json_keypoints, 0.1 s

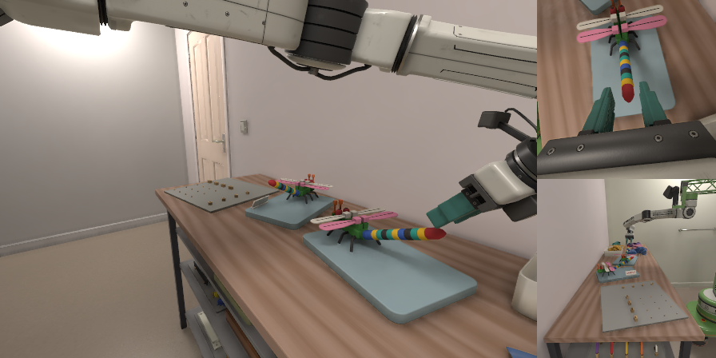R 906 13 169, -6 69 -72, 100 10 0, 38. Base. Camera 516 -270 325, 27 94 -23, 96 -28 -1
{"arm": {"points": [913.4, -70.5, 254.9, 877.2, 10.0, 168.7, 934.5, 15.5, 168.9]}, "base": [0.0, 0.0, 0.000]}

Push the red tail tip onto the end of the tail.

{"arm": {"points": [914.1, -62.9, 301.3, 861.1, 11.9, 211.9, 950.2, 21.3, 211.8]}}
